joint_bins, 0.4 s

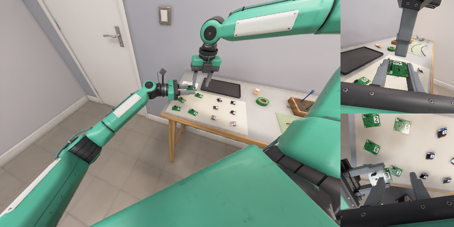R joints -28 126 32 113 119 -77 64, 500 -354 155, 0 1 -100, -43 -90 -1, 50. L joints 62 -5 -65 71 131 -48 108, 516 -322 120, -37 -93 0, -93 37 1, 34. Torso joints 493. Camera 127 -33 461, 61 -27 -74, -40 -92 0

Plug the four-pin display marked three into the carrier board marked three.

152 84 93 142 95 120 140 116 128 128 128 128 128 128 128 50 129
